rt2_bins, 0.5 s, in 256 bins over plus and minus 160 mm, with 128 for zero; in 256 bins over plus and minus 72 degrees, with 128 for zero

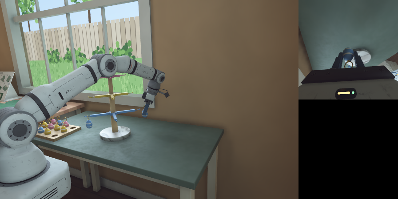R 738 -82 119, -15 34 -93, -91 -41 0, 34. Camera -278 -691 487, 84 48 -24, 48 -88 -5

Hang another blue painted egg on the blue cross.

0 127 133 127 128 128 129 187
